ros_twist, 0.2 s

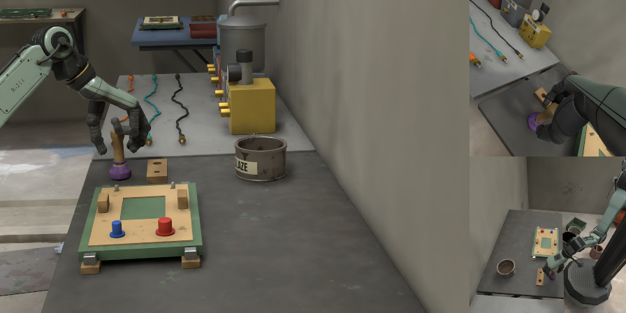R 449 371 76, 0 -1 -100, 94 34 -1, 46, tips 20 23 149, 31 88 150, 8 89 150, -13 48 80. Camera 645 -1110 517, 4 95 -31, 100 -4 -2

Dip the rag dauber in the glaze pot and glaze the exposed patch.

twist: {linear: {x: 0.001, y: 0.001, z: -0.039}, angular: {x: 0.00, y: 0.00, z: 0.00}}
gripper: {position: 0.046}
thumb: {thumb_x: 0.000, thumb_y: 0.000, thumb_z: 0.000}
index: {index_x: 0.000, index_y: 0.000, index_z: 0.000}
middle: {middle_x: 0.000, middle_y: 0.000, middle_z: 0.000}
ring: {ring_x: 0.000, ring_y: 0.000, ring_z: 0.000}
